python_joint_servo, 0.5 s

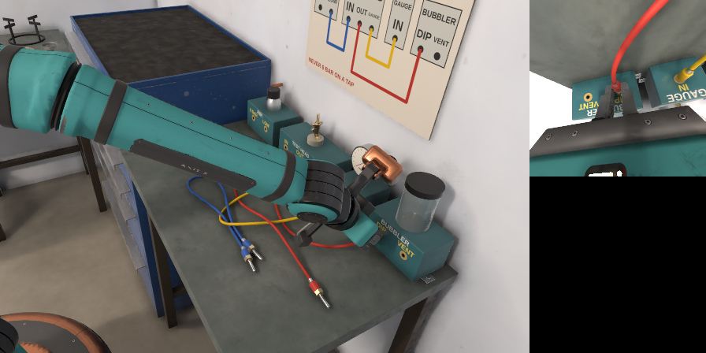R joints 31 8 109 35 27 -49, 762 -347 50, 67 -9 -73, 14 99 0, 13. Camera 232 -662 606, 51 62 -59, 79 -61 4
arm.servo_j([0.534, 0.141, 1.896, 0.618, 0.470, -0.859])
arm.gripper.move(0.013)

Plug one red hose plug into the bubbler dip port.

arm.servo_j([0.525, 0.162, 1.874, 0.633, 0.453, -0.866])
arm.gripper.move(0.000)
